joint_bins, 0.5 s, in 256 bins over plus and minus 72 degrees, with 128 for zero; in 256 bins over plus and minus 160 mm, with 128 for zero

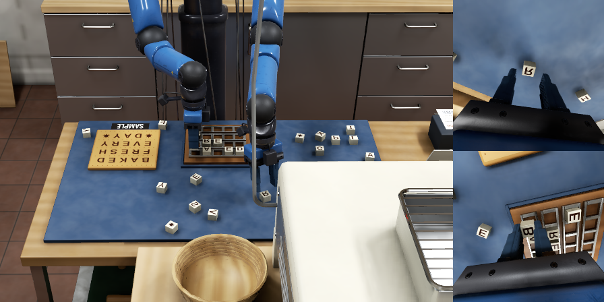R joints -25 17 88 0 -105 -63, 493 -23 79, 0 -1 -100, -100 4 0, 23. L joints -6 37 51 -5 -80 32, 678 175 65, 15 8 -99, -43 90 0, 44. Torso joints 793. Base. Camera 2104 35 1203, -81 2 -58, 2 100 1

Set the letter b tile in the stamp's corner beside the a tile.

127 128 127 128 128 127 0 129 130 124 129 130 126 119 128 128 128 128
